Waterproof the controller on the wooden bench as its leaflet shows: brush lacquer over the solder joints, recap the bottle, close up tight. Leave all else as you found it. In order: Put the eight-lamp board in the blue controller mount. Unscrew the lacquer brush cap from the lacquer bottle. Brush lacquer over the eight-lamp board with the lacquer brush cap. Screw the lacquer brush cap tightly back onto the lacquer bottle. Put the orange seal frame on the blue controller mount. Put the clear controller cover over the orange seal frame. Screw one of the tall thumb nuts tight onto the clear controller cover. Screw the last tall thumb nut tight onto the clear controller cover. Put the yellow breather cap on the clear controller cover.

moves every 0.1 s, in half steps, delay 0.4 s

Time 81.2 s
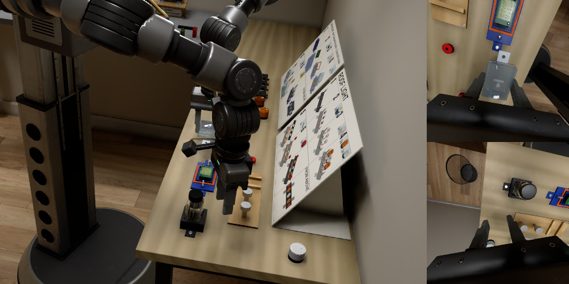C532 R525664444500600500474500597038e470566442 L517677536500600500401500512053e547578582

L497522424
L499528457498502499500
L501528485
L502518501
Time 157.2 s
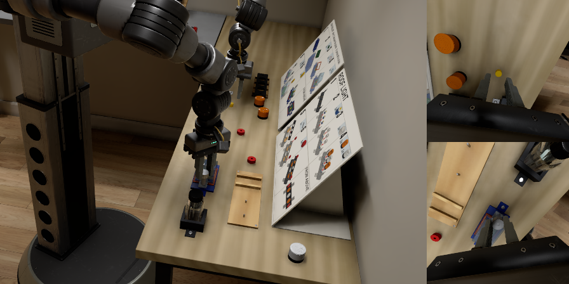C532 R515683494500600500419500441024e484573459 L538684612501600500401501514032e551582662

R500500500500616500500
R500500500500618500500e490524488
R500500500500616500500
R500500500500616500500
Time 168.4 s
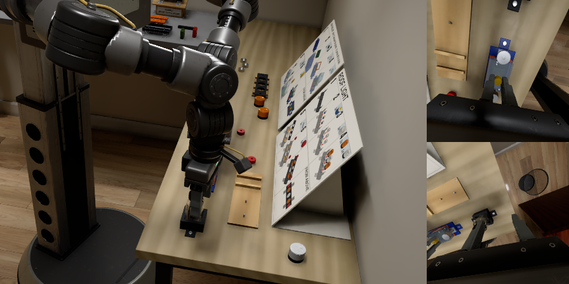C532 R512665443500600500469500405060e457571431 L516681506500600500401500514015e529585559

L500510500
L500510500
L500512500
L500514500
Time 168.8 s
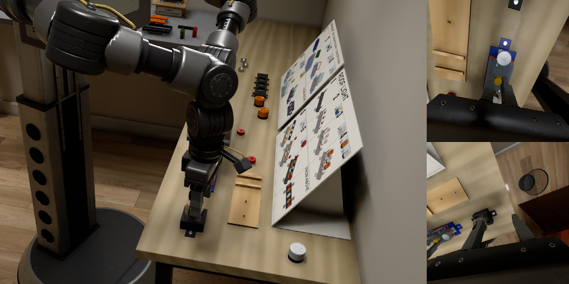C532 R512665443500600500469500405060e457571431 L517683506500600500401500514015e528586558

L501500498
L500500500
hold
hold
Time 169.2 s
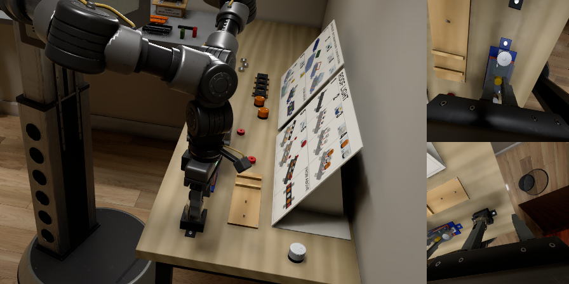C532 R512664443500600500469500405060e457571431 L517684506500600500401500514015e528587558

hold
hold
hold
L500498500
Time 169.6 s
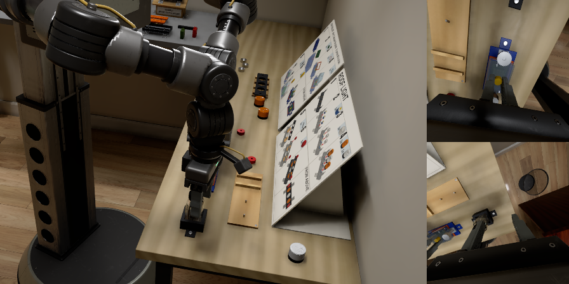C532 R512665443500600500469500405060e457571432 L517684506500600500401500514015e528587558

L500496500
hold
hold
hold
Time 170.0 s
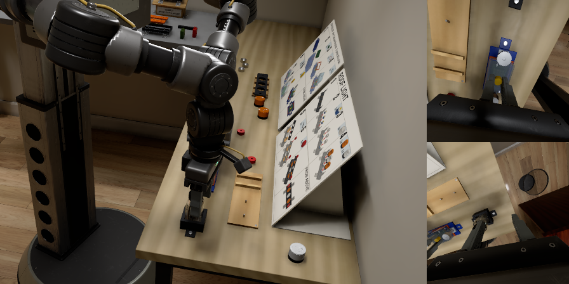C532 R512665443500600500469500405060e457571431 L517684506500600500401500514015e528587558

hold
hold
L500500500
hold
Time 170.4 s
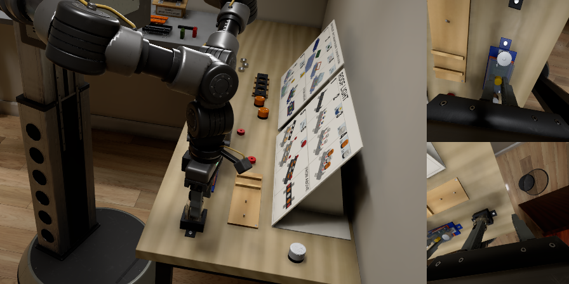C532 R512665443500600500469500405060e457571431 L517684506500600500401500514015e528587558

hold
hold
L500498500500500500512
L500496500
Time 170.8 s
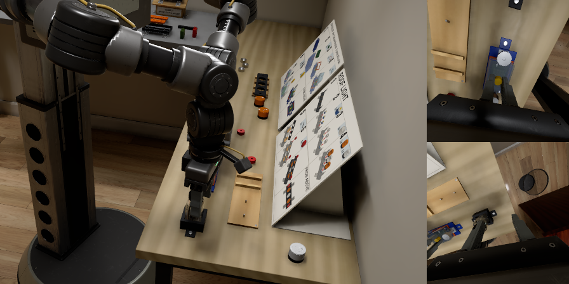C532 R512664443500600500469500405060e457571431 L517684506500600500401500514015e528587558

hold
L499496502
hold
hold
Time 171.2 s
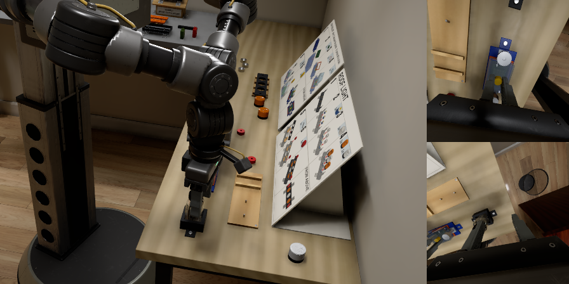C532 R512665443500600500469500405060e457571431 L517684506500600500401500514015e528587558

L500492500
L499474502
L500458517500500500533
L502452550
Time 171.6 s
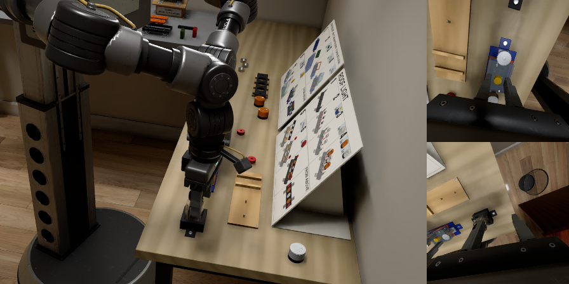C532 R512665443500600500469500405060e457571431 L517683506500600500401500514027e529586559

L501456582
L503466600
L503472606
L503476606e548460572
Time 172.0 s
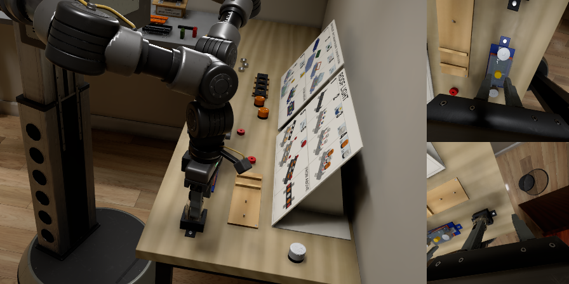C532 R512665443500600500469500405060e457571431 L516677508500600500401500514027e530583560

L502476608e541456571
L502476608e538462574
L501480603
L502482595
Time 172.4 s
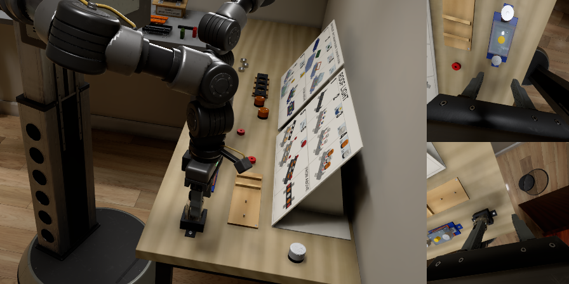C532 R512664443500600500469500405060e457571431 L517670528501600500401501514060e542577574

L501486577
L501488554
L501492530
L499498513
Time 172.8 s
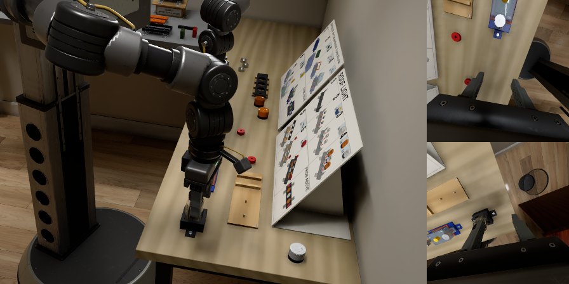C532 R512665443500600500469500405060e457571431 L517665550501600500401501514060e550570590

hold
hold
hold
hold
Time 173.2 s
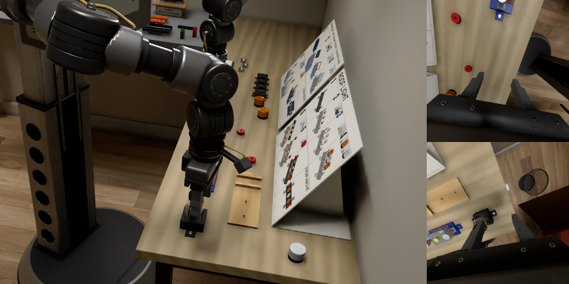C532 R512664443500600500469500405060e457571431 L517663560500600500401500514060e554568599

hold
hold
hold
hold
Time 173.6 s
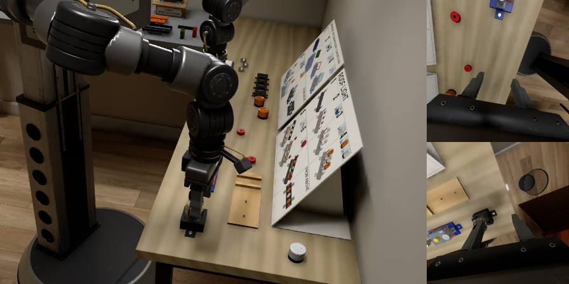C532 R512665443500600500469500405060e457571431 L517663560500600500401500514060e554568599

hold
hold
hold
hold
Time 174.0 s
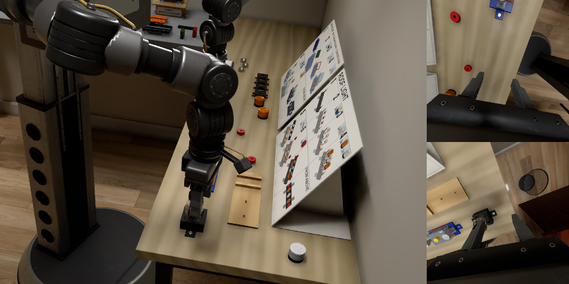C532 R512665443500600500469500405060e457571431 L517663560500600500401500514060e554568599

hold
hold
hold
hold
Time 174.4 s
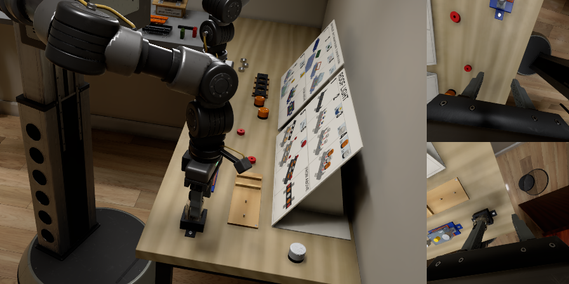C532 R512665443500600500469500405060e457571431 L517663560500600500401500514060e554568599

hold
hold
hold
hold
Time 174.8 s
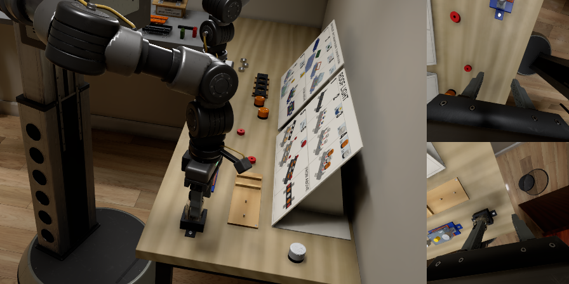C532 R512665443500600500469500405060e457571431 L517663560500600500401500514060e554568599

done
